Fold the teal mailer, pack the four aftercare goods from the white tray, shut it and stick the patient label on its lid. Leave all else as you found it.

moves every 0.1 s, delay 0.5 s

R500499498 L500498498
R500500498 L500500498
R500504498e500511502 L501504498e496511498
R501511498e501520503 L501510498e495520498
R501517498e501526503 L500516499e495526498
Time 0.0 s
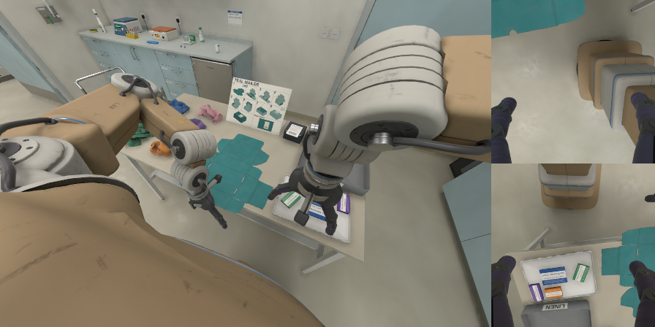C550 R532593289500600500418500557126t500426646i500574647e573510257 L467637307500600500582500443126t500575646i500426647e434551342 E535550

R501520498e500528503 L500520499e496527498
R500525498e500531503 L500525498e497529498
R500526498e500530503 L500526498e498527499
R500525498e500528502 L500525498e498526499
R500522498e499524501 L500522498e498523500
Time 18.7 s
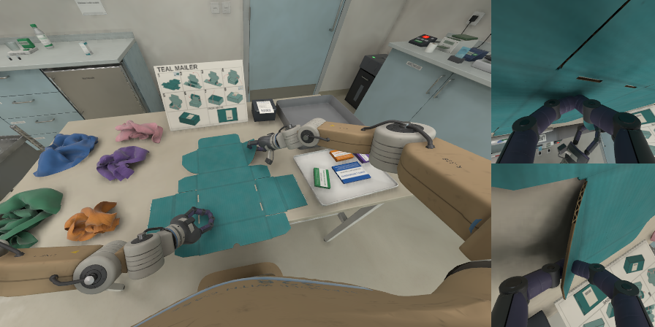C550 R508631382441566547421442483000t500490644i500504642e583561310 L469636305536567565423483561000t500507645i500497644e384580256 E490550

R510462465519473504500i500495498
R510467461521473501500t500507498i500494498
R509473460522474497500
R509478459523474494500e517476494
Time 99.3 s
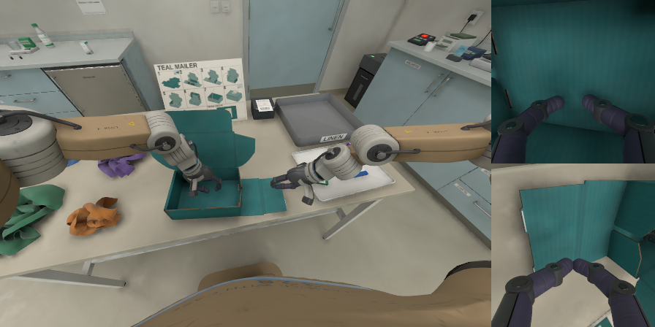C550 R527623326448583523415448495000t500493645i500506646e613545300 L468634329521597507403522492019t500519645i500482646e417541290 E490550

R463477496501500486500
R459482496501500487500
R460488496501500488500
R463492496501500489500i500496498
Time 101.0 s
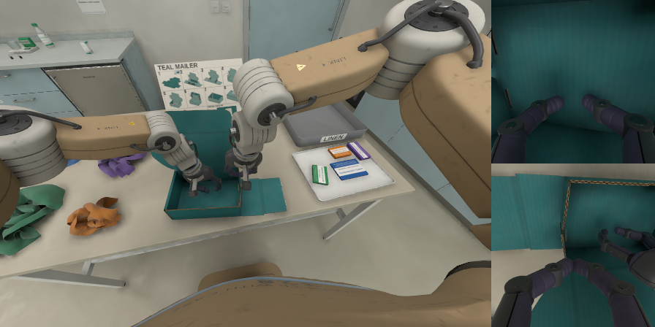C550 R495604324485596525401486494000t500493645i500506646e555518311 L468634329521597507403522492019t500518646i500482646e418541290 E490550

hold
R505500501501499503500 L500498500502501501500
R515500504502496507500 L500494505506504502500
R525501507504494512500t500501500i500498499 L501492513510504504500
R532502510505492516500t500498500i500502500 L502495521514501506500t500499500
R536503510506491518500t500492500i500509500 L502498525513499506500t500497499
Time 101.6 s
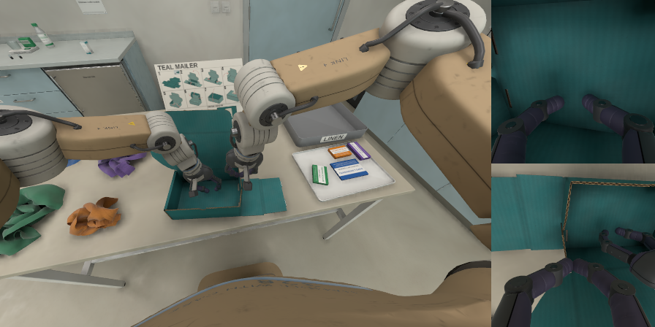C550 R496604324485596525401486494000t500493645i500506646e555518311 L468634329521597507403522492019t500518646i500482646e418541290 E490550

R537503511506490518500t500491500i500510500 L499499523508497504500
R535504510506491517500t500491501i500510501 L498498519504496502500
R533507509506493515500e569531467 L496498517502496501500
R531510508505494512500t500495500i500506500e554524467 L492498508498497499500
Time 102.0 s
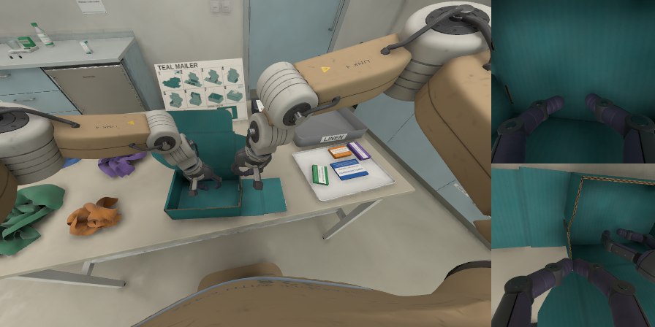C550 R502604326472592528404475487000t500492645i500506646e576523313 L468633333518597516402518498023t500522647i500482646e419540291 E490550

R528513507504495509500t500497500i500504500 L486498493493499496500
R526517506503496507500t500496500i500505500 L479498481489500494500
R523521503t500498500i500503500 L476500475487501492500e474498495
R521524501501499502500t500496500i500504500 L479504479489501493500
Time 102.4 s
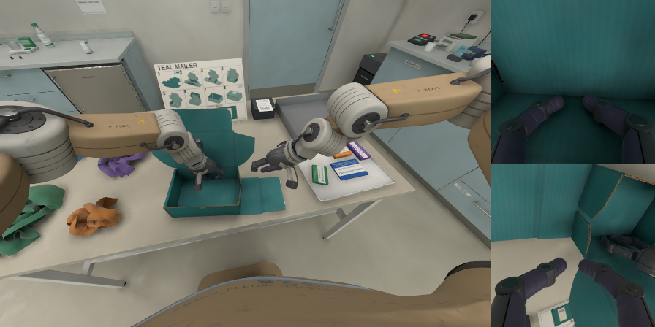C551 R516606331447579530416454472017t500482646i500516647e608536303 L468633343512596526401514495020t500519646i500482646e424541291 E490550

R520527500 L488513487493501496500
R516527500 L496515494
R509526499
R502519499
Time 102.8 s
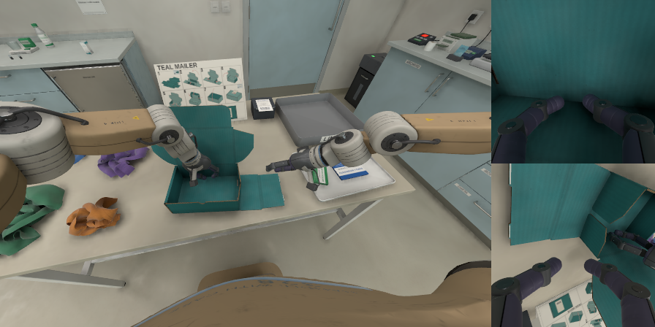C550 R527613334436571529424446465027t500478646i500522647e621543293 L462632340517597516402518492020t500519646i500482646e416540290 E490550

R499508500 Lt500506503
Lt500507504
Lt500508504
Lt500509505
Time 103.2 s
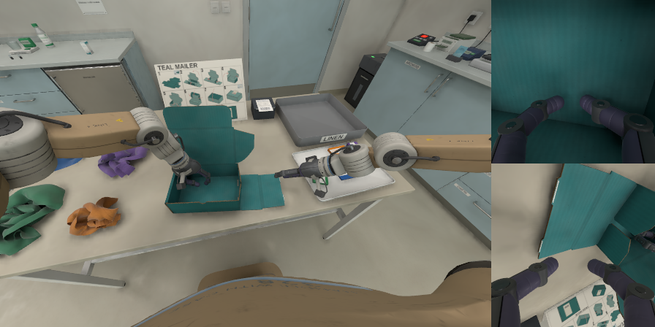C550 R534623335435570530424445464033t500475646i500525647e623547290 L457635336521597508403522491016t500515644i500482646e414542290 E490550

R499499499 Lt500510505
R499499498 L502508496t500510505
R498502494500502500500 L502510496t500511505
R498506489500503500500 L502511497t500512505
R497508485500504500500
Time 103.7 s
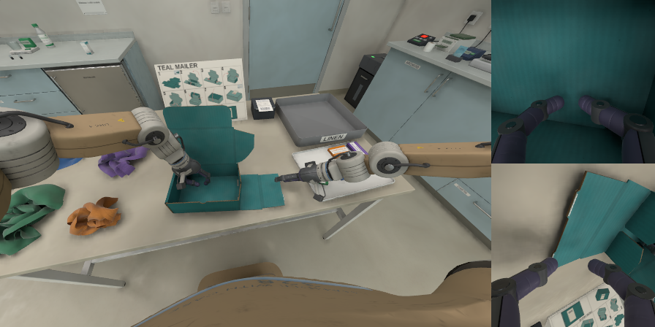C550 R535628335435570530424445464034t500474646i500525647e623550291 L457635336521598508403521491016t500515644i500482646e414542290 E490550

R497508486500504500500 Lt500514506
R493504490 L502511496
R490500495 Lt500515506
R488498497 Lt500516506
R489498497 Lt500517506
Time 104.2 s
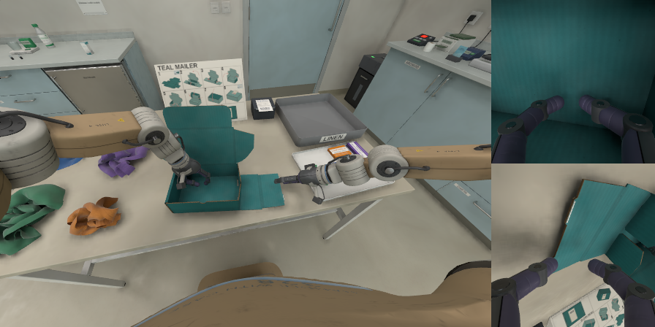C550 R534629333436570531424445466034t500474646i500525647e623551290 L457635336521598508403521491016t500515644i500482646e414542290 E490550

R492498498 Lt500517506
R494497499t500505499 Lt500518506
R494493499t500507499
R494489499t500509499
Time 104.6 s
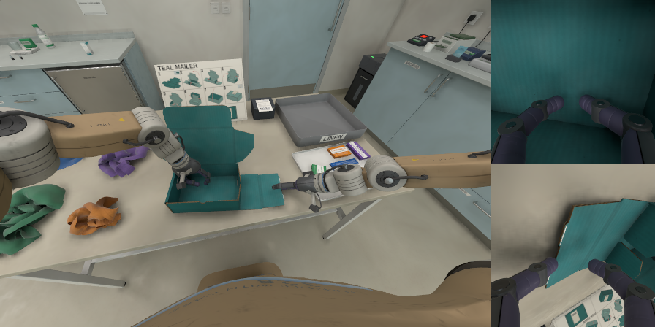C550 R532632329437570533422445469035t500473646i500525647e621554291 L457635337521598508403521491016t500515645i500482646e414542291 E490550

R492485499t500510499e498492504 Lt500518505
R490483499t500512498
R487481499t500513498 Lt500518505
R483479499t500514497
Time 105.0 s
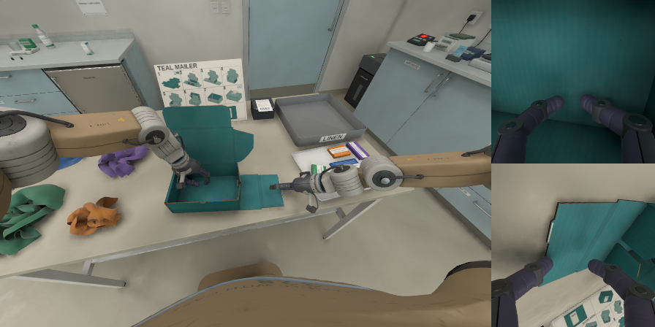C550 R530632329438571533422446469040t500468647i500525647e620554292 L457635337521598508403521491017t500516645i500482646e414541291 E490550

R479478499t500515497
R478480498t500516497
R492490498t500513498
R511502498t500504499i500498499
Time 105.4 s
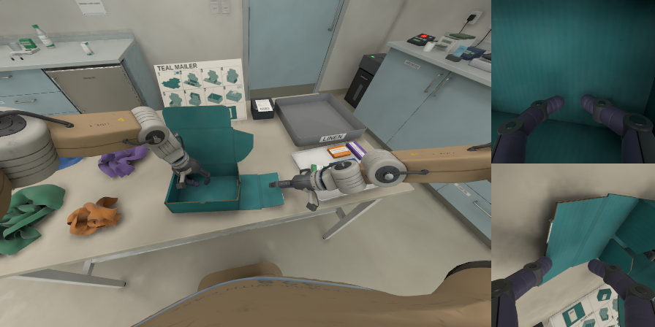C550 R529626329438571534421446469040t500468647i500525647e620550293 L456635337521598508403521491018t500517645i500482646e414541291 E490550

R522514500t500499501i500499500
R522523501i500499500
R519527502t500498501i500499500
R514523502t500497500
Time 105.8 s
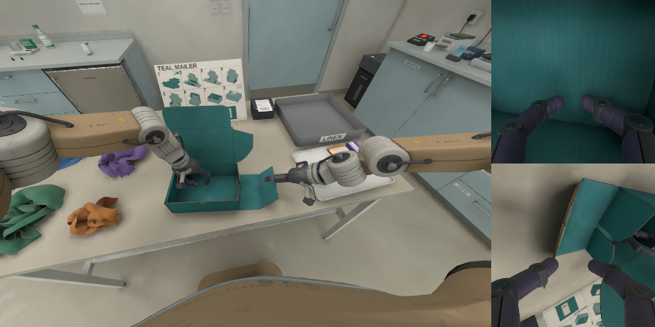C550 R524618329438571534421446469031t500477645i500525647e618547296 L457635337521598508403521491018t500517645i500482646e414542291 E490550

R508514501t500497500
hold
hold
hold
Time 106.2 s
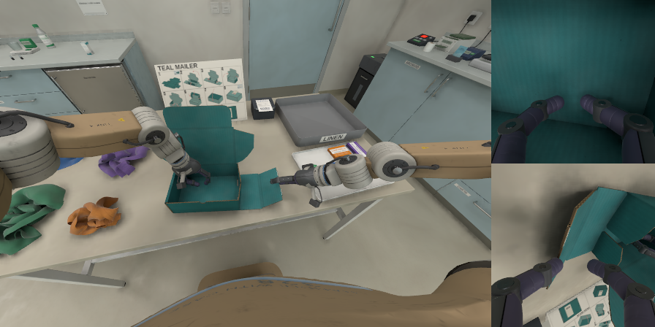C550 R531625329437570533423445469027t500480646i500524647e623551290 L457635337521598508403521491017t500516645i500482646e414542291 E490550

hold
hold
R498498500
hold
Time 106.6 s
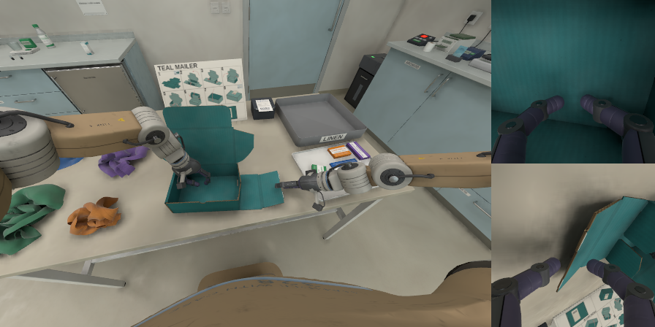C550 R535630330437570533423445469030t500477646i500523646e624552289 L457635337521598508403521491017t500516645i500482646e414542291 E490550

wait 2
R495505499t500502500i500497499
R490509499t500505499i500492498
R487502499t500501500i500498500e491501510
R487492499t500504499i500493499 Lt500519505
R488483500499501500500t500499501i500501501
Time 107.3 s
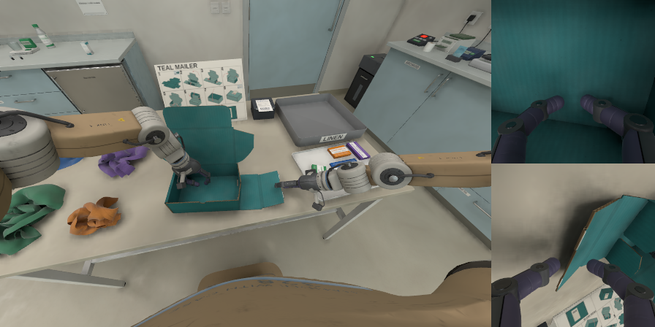C550 R534630330437570533423445469030t500477646i500523646e624552289 L457635337521598508403521491017t500516645i500482646e414542291 E490550

R489481500497502499500t500504499i500495499
R490486502490506499500t500507498i500491497
R490493503483510498500
R490497503483511497500t500508497i500489496
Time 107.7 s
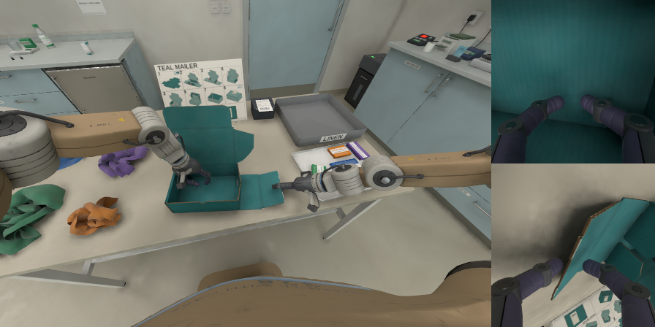C550 R530631330437570533423445469022t500480645i500518646e620553292 L457635336521598508403521491017t500516645i500482646e414541291 E490550

R491498502487509496500t500504499i500496499
R492497500493505496500t500504498i500496498 Lt500518506
R493496499497502495500t500504498i500496498
R495497499500500497500
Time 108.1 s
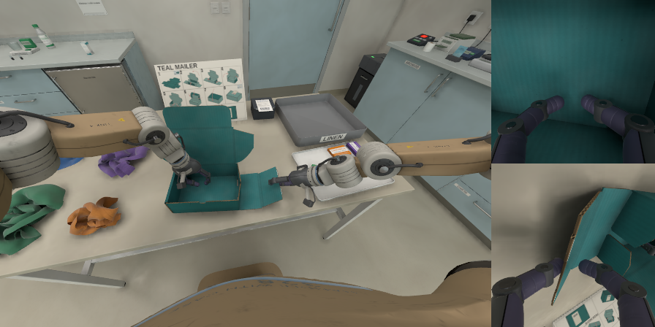C550 R526626331440575528420443483008t500485644i500510643e616549297 L457635337521597508403521491018t500517645i500482646e414542291 E490550

R496497499t500507498i500493498 Lt500517506
R496491499500500498500
R492483499500500496500
R487477499500499494500t500508498i500492497
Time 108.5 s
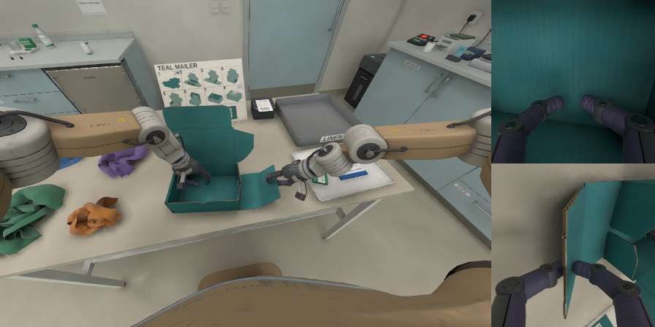C550 R524626331446581524416445497000t500488643i500506642e611547301 L457635336521598508403521491018t500517644i500482646e414541290 E490550

R483475498501500493500
R477472498501500490500i500490496e459469520
R472471498501500488500t500508497i500488495e445463520
R466473498500500486500t500509497
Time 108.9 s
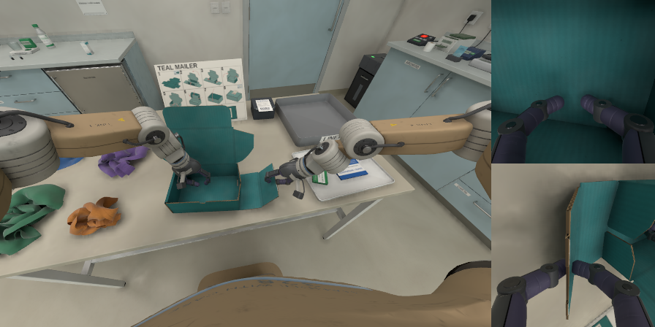C550 R522623331449583524415448497000t500490643i500505642e609545303 L457635336521598508403521491018t500517645i500482646e414541290 E490550

R462477498500500486500
R459482498501500487500t500510496i500487493
R460487498501500488500i500486493
R463491498501500490500
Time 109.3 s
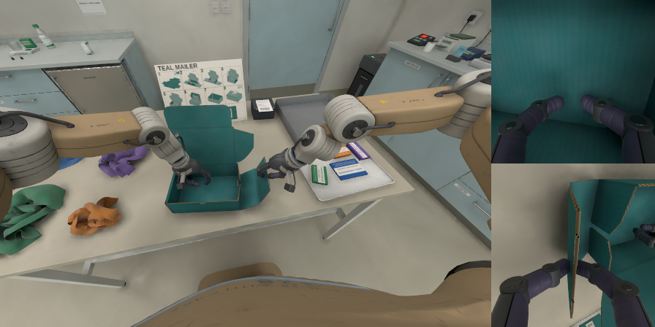C550 R515614331459588524409458496000t500490644i500505643e598537310 L457635336521598508403521491017t500516645i500482646e414542290 E490550

R469494498501500492500 Lt500518505
R482496499501500495500
R493495499t500511496i500484492 Lt500519505
L502512496t500519506
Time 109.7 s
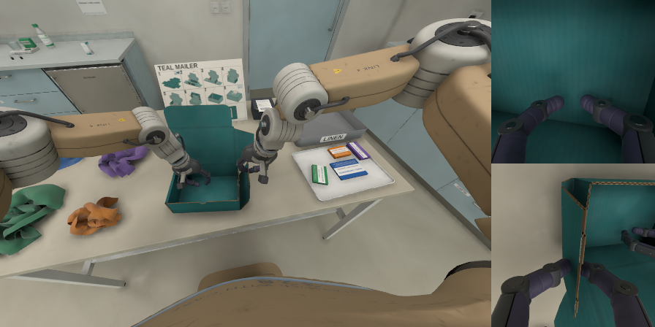C550 R499605330478594525402478496000t500491644i500506644e564522314 L457635336521597508403522491017t500516645i500482646e415542291 E490550

hold
R499498499500500502500t500509496i500489494 Lt500519506
R498497499500500506500t500503499i500496498
R497495500500500511500t500499500i500501500
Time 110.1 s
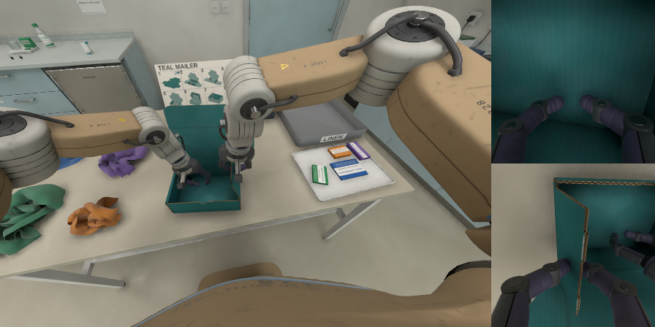C550 R491604330487596525401487496000t500490645i500506645e550520311 L457635336521597508403522491017t500516644i500482646e415541290 E490550

R497495500499500514500t500498500i500503500
R497495500499499517500t500502499i500500499
R497497499499499521500t500500499i500501499e544518507
R497498499499500525500t500497499i500506500
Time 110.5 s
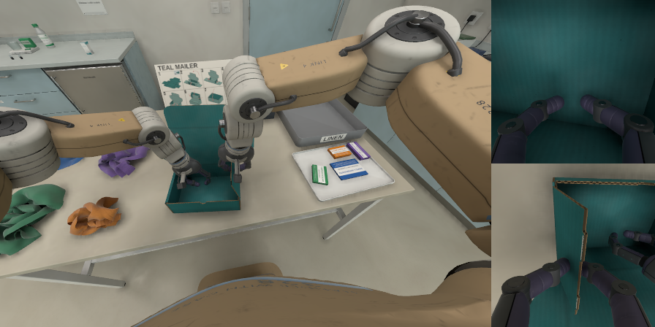C550 R490604330485596525401486496000t500489646i500505645e550521311 L457635336521597508403522491017t500516645i500482646e415542290 E490550

R497499498498500530500t500495499i500509500
R498501498498499533500t500496499i500509500
R502504500498500529500t500495499i500508500
R507508500499500523500t500494499i500506500
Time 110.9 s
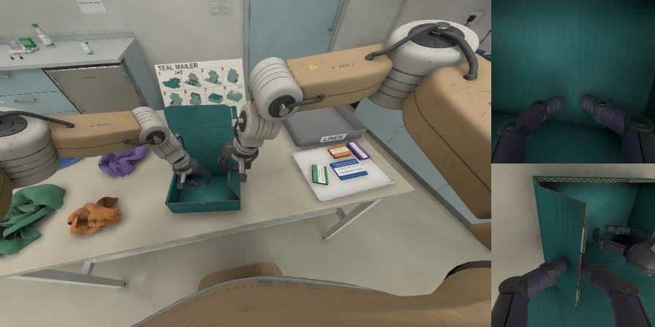C550 R488602330462589524408462496008t500485647i500509646e566526315 L457635336521597508403522491017t500516645i500482646e415542290 E490550

R514513500t500494500e529523486
R522519500500499500500t500494500e521509490
R529520501501500492500e513497494
R535522501501500488500t500497501i500501500e514495494
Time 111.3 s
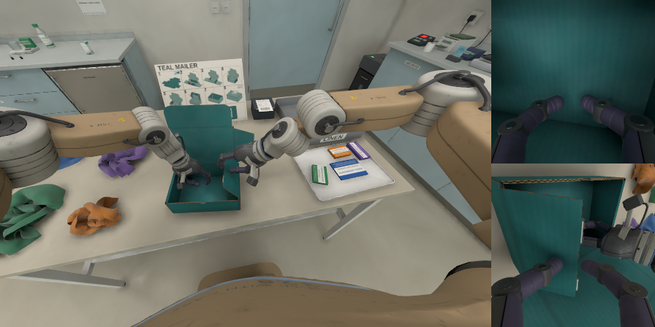C550 R486602330432569523428430497022t500479646i500518646e585539314 L457635336521597508403521491017t500516645i500482646e415541290 E490550

R535524501500500491500t500497502i500494499e517500491
R531525500t500498502i500491498
R524524500499500503500i500494498
R516523499499500508500t500497500i500500499
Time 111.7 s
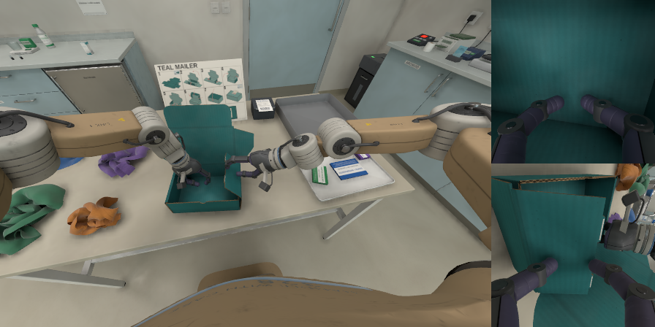C550 R493607330424561523437422497036t500475644i500528647e599549308 L457635337521597508403521491018t500517645i500482646e415541291 E490550

R505520499499499512500t500495500i500505500
R496517498499499516500t500498501i500502501
R489509498499500520500t500499501
R486503498499500520500t500499501i500501500
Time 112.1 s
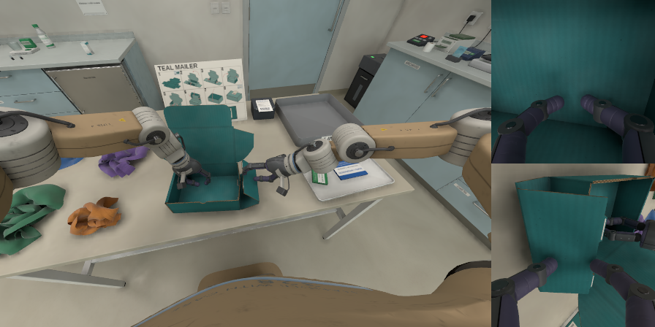C550 R507616331429567523431428497035t500474646i500526647e607549304 L457635337521598508403521491018t500517645i500482646e415542291 E490550

R480494497500500505500t500497501
R474488496500499487500t500495501i500502500 Lt500518506
R468487496501499473500e461469537
R467492497502500468500t500493500i500503500e441461543
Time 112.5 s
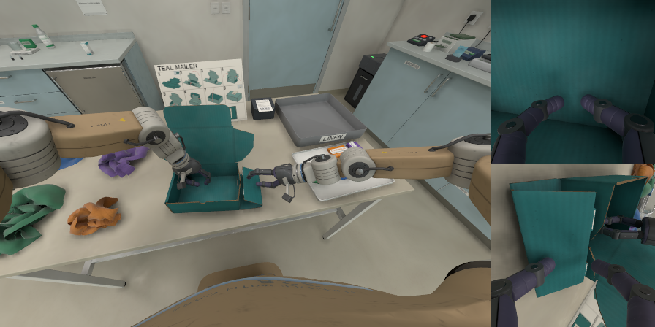C550 R508623331416549522449414498039t500472646i500529647e612561297 L457635337521598508403521491018t500517645i500482646e414542291 E490550

R471499499504502466500t500493500i500503500e424459540
R477506503507504467500t500496500i500501500e414466528
R485514507513507470500e414477515
R491519510519509473500t500503500i500497500e416489504
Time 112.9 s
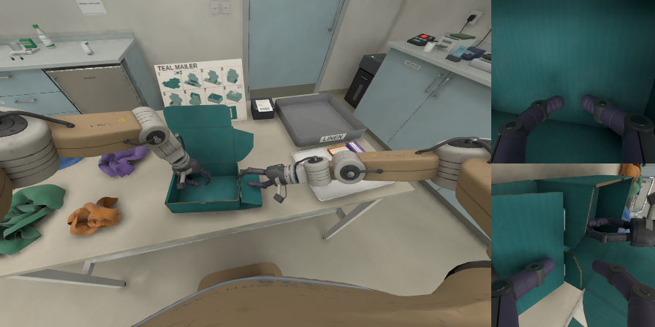C550 R499620330421558522440420497043t500470646i500530647e604558303 L457635337521598508403521491017t500516645i500482646e414542291 E490550

R496518509519508478500t500504500
R498514507517505483500t500505500i500495500
R500512504513504486500t500505500
R501510503511503489500t500505499i500492498
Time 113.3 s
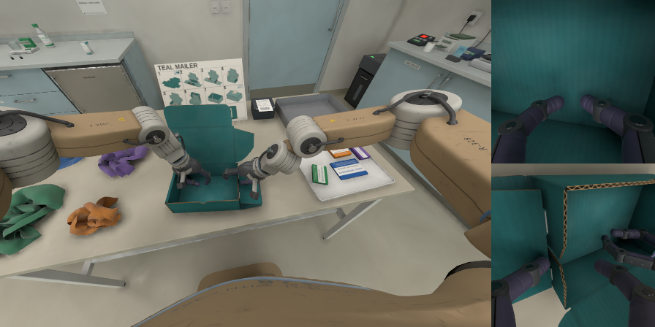C550 R490623332455583532411454495050t500465646i500532647e573545315 L457635336521598508403521491017t500516645i500482646e415541290 E490550

R502507501508502493500t500513497i500480494
R502504499506501496500t500515496i500477492
R503502499504501497500t500520493i500472488
R503502499503500497500t500512495i500483493 Lt500520505
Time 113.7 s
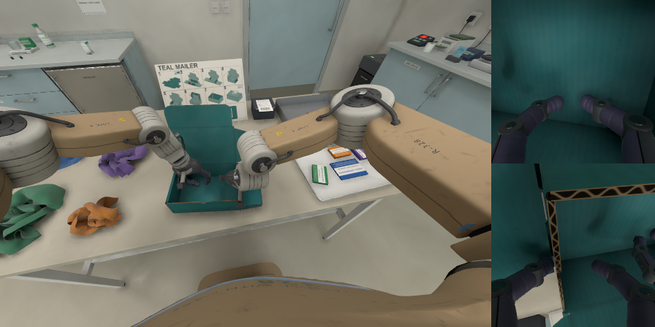C550 R490629336478582553403478495041t500471646i500528647e553545314 L457635337521597508403522491017t500516645i500482646e415541291 E490550

R503502499503500496500t500506499i500494500
R503502499502500495500t500501502i500500503
R503502499501501494500t500505500i500494499
R503502500501501493500t500507498i500487494
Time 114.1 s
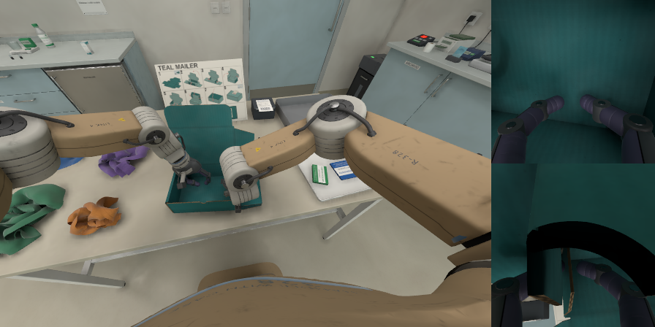C550 R491631337488577562401488495000t500488642i500505639e541549310 L457635337521597508403522491017t500516645i500482646e415541291 E490550

R503502500501500493500t500507497i500483491
R503502500501500494500t500509496i500481489
R503503500t500513493i500477485
R504503500t500514493i500477485
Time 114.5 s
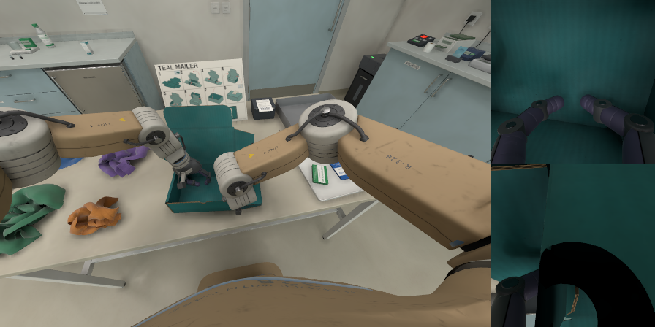C550 R492632337493576565400495495000t500490642i500506642e538550308 L458635337521597508403522491017t500516644i500482646e415542291 E490550

Rt500517492i500474484 Lt500520506
hold
hold
R500499500500500500500
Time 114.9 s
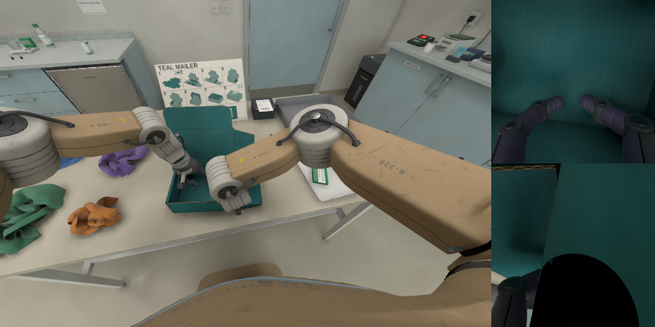C550 R493632337499575566400502495000t500491642i500505641e534551306 L458635337521597508403522491017t500516644i500482646e415542291 E490550

hold
hold
R501500500i500473483
R500499499
hold
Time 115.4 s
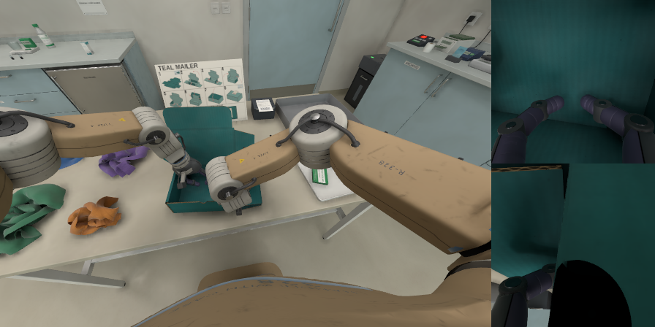C550 R493632337499575566400503495000t500491642i500504642e534551306 L458635337521597508403522491017t500516644i500482646e415542291 E490550

hold
R501499500
hold
Rt500509496i500486492
Rt500499500i500499500
R501495499497500501500t500498500i500502500
R503486498492500503500t500498500e513479510
R505475496488500506500e521464514
R505467493485499507500t500497500i500502500e528455516
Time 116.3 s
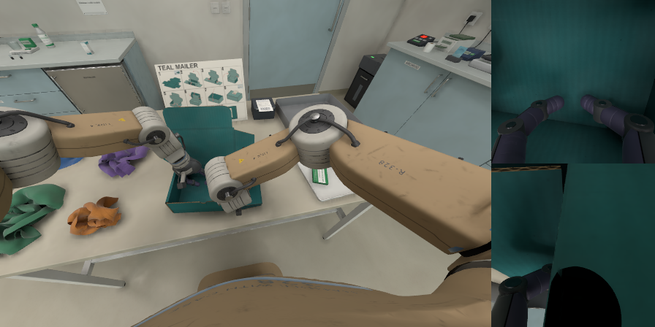C550 R493632336499575566400503495000t500490643i500504642e534550306 L458635337521597508403522491017t500516644i500482646e415542291 E490550

R505461493484499509500t500492501i500510501e535450512
R507454493483498512500t500489502i500513503e549451511
R514457494483497518500t500488502i500514503e572467511
R526468495485496525500
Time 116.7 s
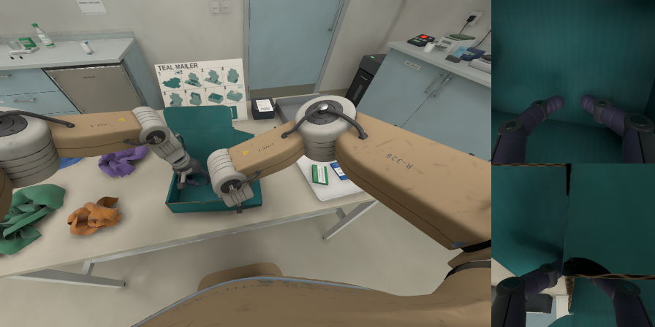C550 R494627335495581559400498495002t500488643i500507643e539543309 L458635336521597508403522491017t500516644i500482646e415542290 E490550

R537483498488496530500t500496501i500508501 Lt500520506
R545496498490496533500 Lt500520507
R543503499493497531500t500498501i500505501
R535503500496498524500
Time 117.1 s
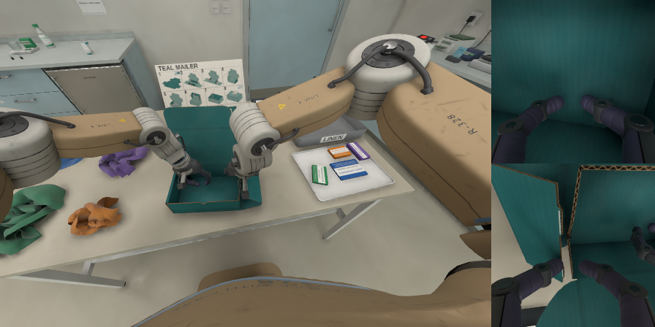C550 R496612333482589542402483495021t500479645i500516645e550527313 L458635337521597508403522491017t500516644i500482646e415541291 E490550

R521502501498499515500t500499500
R508501501499499507500 L499514496
Lt500518505
hold
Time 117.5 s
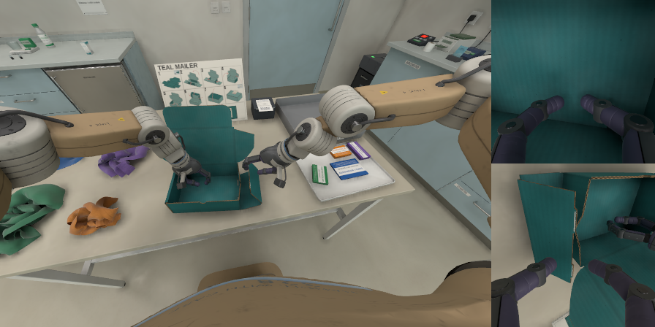C550 R510607331445579526417444496036t500473646i500525646e594532311 L457635336521598508403521491018t500517645i500482646e415541290 E490550

R500499499 Lt500519505
hold
hold
hold
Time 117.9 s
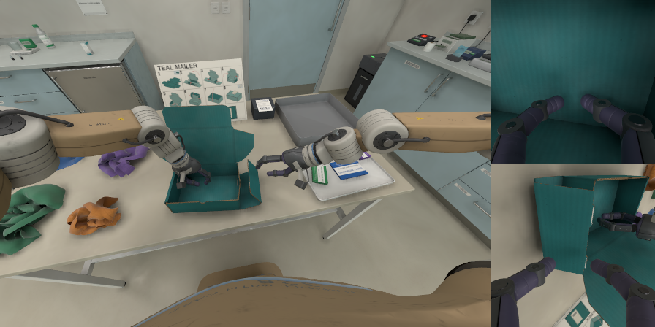C550 R517607331431568523429430496039t500472646i500528647e615542299 L457634337521598508403521491018t500517646i500482646e414541291 E490550

R500499499 Lt500519504
hold
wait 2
R499510499499500506500t500499500i500501500
R500523499499500512500t500498500i500502500 Lt500518506
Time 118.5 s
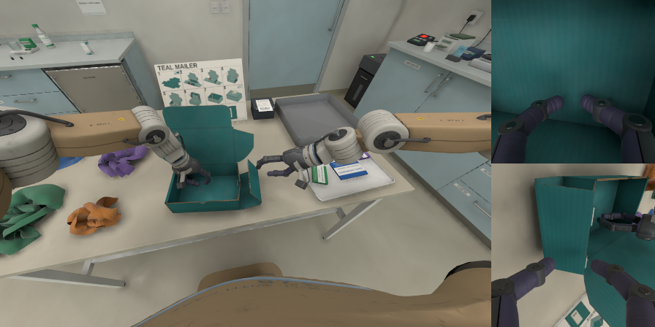C550 R517607331431568523429430496039t500472646i500528647e616543299 L457634337521598508403521491017t500516646i500482646e415541291 E490550

R502533499499500517500
R502537499500501518500e503534488
R497535499500501516500
R490527499500500512500t500499500i500501500
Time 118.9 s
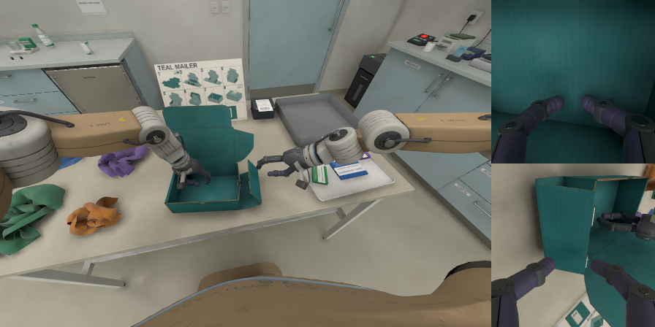C550 R517607331431568523429430496039t500472646i500528647e616543298 L457635337521598508403521491018t500517644i500482646e415541290 E490550

R484516498500500511500
R481504498500501510500t500501500i500498500
R480494498500501507500t500505499i500492498
R480488498500500500500t500509498i500487497
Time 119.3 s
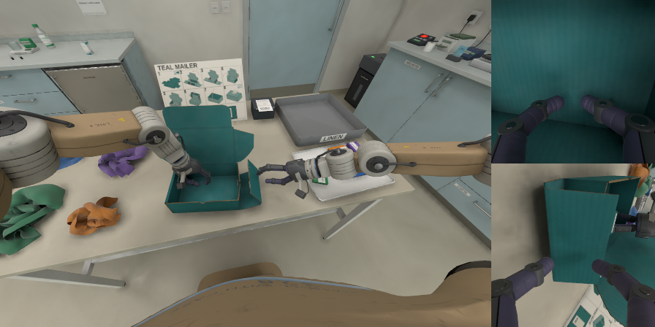C550 R517621331417551522447415498043t500470646i500529647e617558293 L457635337521598508403521491018t500517644i500482646e414542290 E490550

R477484498501500490500t500501500i500501500
R474483498501500480500t500497501
R473486497501500473500t500495501
R473490497501500469500t500494501i500505501e451461539 Lt500518507
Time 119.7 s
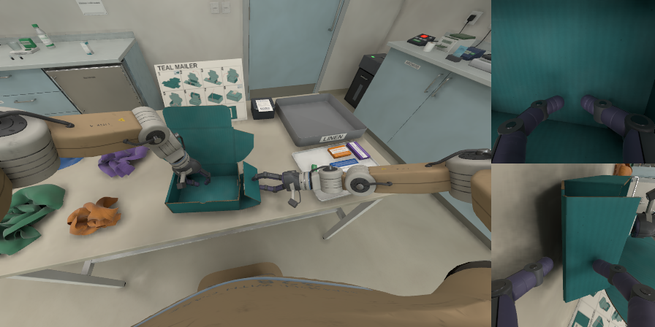C550 R512626331410539522460408498044t500469646i500530647e614565294 L457635337521598508403521491018t500517644i500482646e414542290 E490550

R474494498502500470500e437458538
R476498500503501472500t500495500i500504500
R481505503506503475500
R486511507510505479500t500500499i500500499
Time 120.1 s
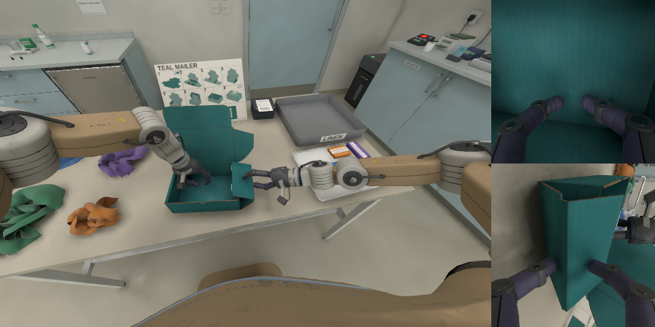C550 R502622330415549522450414498037t500472646i500526646e609561299 L457635337521598508403521491018t500517644i500482646e414542291 E490550

R491516509515507480500t500505499i500494499
R495517508518508481500t500508499i500490499
R497514506517506483500i500491499
R498512505514504486500t500507499i500492499 Lt500519505
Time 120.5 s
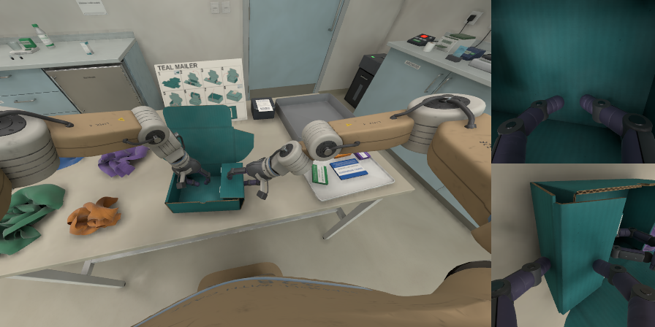C550 R493620330441577524420440496049t500465647i500531647e586546313 L457635337521598508403521491017t500516645i500482646e415541291 E490550

R500511504511504489500t500509499i500492499 Lt500520505
R501509503509503491500t500510498i500492498
R502507501507502493500t500510498i500492498
R502505500505501496500t500510498i500491498
